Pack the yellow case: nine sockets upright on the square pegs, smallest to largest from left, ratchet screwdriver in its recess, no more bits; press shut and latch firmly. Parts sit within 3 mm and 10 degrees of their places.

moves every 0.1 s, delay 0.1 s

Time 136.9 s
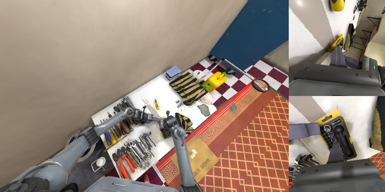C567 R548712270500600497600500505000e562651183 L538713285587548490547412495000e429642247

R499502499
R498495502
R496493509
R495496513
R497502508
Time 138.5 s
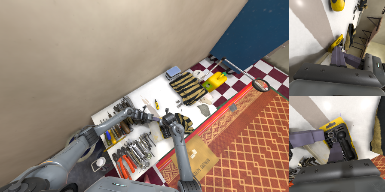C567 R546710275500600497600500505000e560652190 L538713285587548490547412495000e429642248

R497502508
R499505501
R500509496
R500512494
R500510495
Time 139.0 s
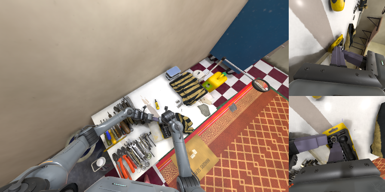C567 R545712278501600497600500505000e561652192 L538713285587548490547412495000e429642247

hold
hold
R499502498
R498495502
R496493509
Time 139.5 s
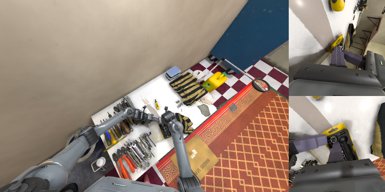C567 R545711278500600497600500505000e560652193 L538713285587548490547412495000e429642247

R495496513
R496502509
R499505502
R500509496
R500512494
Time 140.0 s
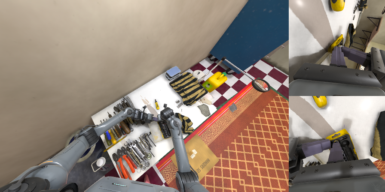C567 R544711283501600496600500505000e560652197 L538713285587548490547412495000e429642247

R500510496
hold
hold
R499502499
R499495501500500500500
R499487500
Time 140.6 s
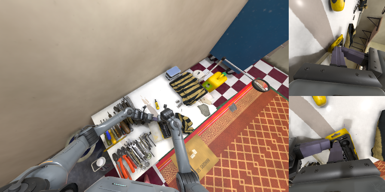C567 R544711282500600497600500505000e560652197 L538713285587548490547412495000e429642247

R500482497
R500488496
hold
hold
hold
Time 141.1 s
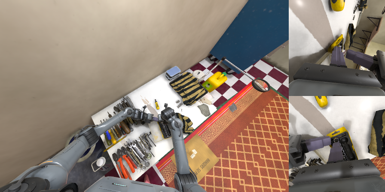C567 R544706282500600497600500505000e558652196 L538713285587548490547412495000e429642247

R501498511501498500536
R503496524502497500500
R502495538504496500500
R498497547506495501500
R493502550506495501500
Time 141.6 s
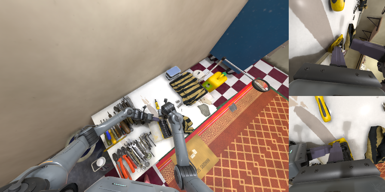C567 R544704298500600503599500511009e559650209 L538713285587548490547412495000e429642247

R487506549506495501500
R484509548507495501500
R483510547507496501500
R484509543506496501500
R486508538506496502500
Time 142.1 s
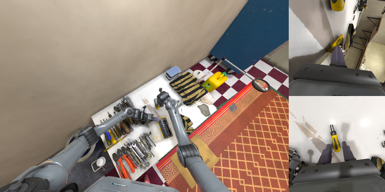C567 R537708324498599514598499520036e563642232 L538713285587548490547412495000e429642247

R489506528
R493504518503499501500e503487521
R496503508502499500500
hold
hold
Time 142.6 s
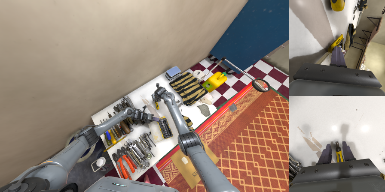C567 R533710334496598518597499523036e564637242 L538713285587548490547412495000e429642247

hold
hold
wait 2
R499506501
R499512502
R499514502
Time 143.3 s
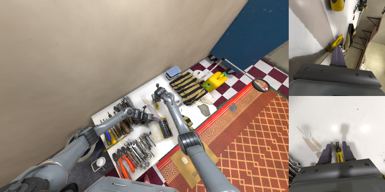C567 R533713334496598518597500523036e563636243 L538713285587548490547412495000e429642247

R500515501
R500512500
R500509499
R499505498
hold
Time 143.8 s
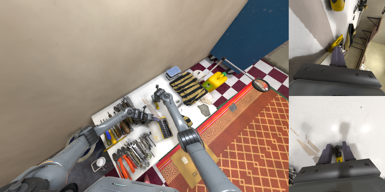C567 R533718335496598518597500523036e563634245 L538713285587548490547412495000e429642247

hold
hold
R500501499500500500464
hold
hold
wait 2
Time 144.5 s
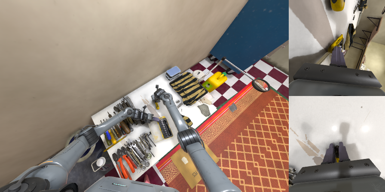C567 R533718335496598518597500523011e563634245 L538713285587548490547412495000e429642247

hold
hold
hold
hold
R499488498500498501500
R500476497500497501500
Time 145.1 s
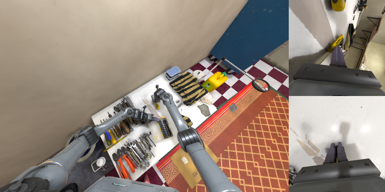C567 R533718335496598518597500523010e563634245 L538713285587548490547412495000e429642247

R504473488500497500500
R507476476501497500500
R511486463502497501500
R515496454e508525449
R516501450501499501500e507522446
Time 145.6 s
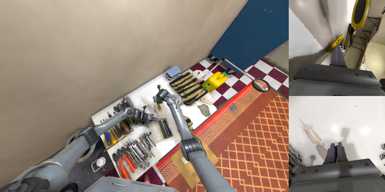C567 R537706323494598521596500529010e568645226 L538713285587548490547412495000e429642247

R515502450502499501500e509517446
R516501451502499500500e510512447
R515501451502500500500e510508448
R515501451502500501500e511505448
R515501452502499501500e512501450
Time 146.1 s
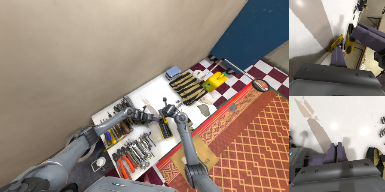C567 R546706297493597525596500529010e574651197 L538713285587548490547412495000e429642247

R514501456502499501500e514497453
R512503462e516495460
R507508476501500500500e517494476
R503512490e516496491
R500508497e509498499
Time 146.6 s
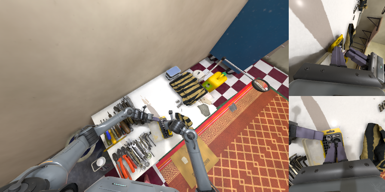C567 R552708278491596528595500530010e583649180 L538713285587548490547412495000e429642248

R499503499e502499501
Re499500501
hold
R500500499
hold
hold
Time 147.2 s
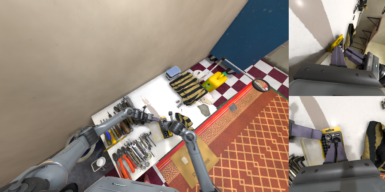C567 R552709278491596528595500530010e584649180 L538713285587548490547412495000e429642247

hold
R499506499
R499511499
R500512499
R501509499
R500505498
